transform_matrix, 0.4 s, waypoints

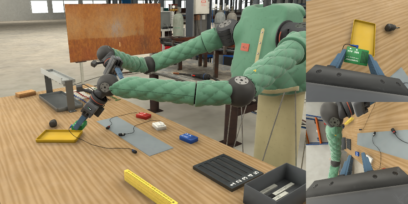R 863 -151 1059, 7 87 -49, 28 -49 -83, 28. L 1093 -66 928, 49 -39 -78, -62 -78 0, 64. Camera 1443 1082 1369, -50 -81 -29, -85 53 -2
right matrix: 0.958 0.278 0.075 0.863 0.073 -0.486 0.871 -0.151 0.278 -0.829 -0.486 1.059; gripper: 0.028
left matrix: 0.611 -0.623 0.489 1.093 -0.484 -0.782 -0.392 -0.066 0.626 0.003 -0.779 0.928; gripper: 0.064

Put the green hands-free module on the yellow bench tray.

right matrix: 0.957 0.278 0.077 0.863 0.070 -0.483 0.873 -0.151 0.280 -0.830 -0.482 1.059
left matrix: 0.644 -0.571 0.508 1.127 -0.451 -0.821 -0.351 -0.113 0.618 -0.003 -0.787 0.895; gripper: 0.054
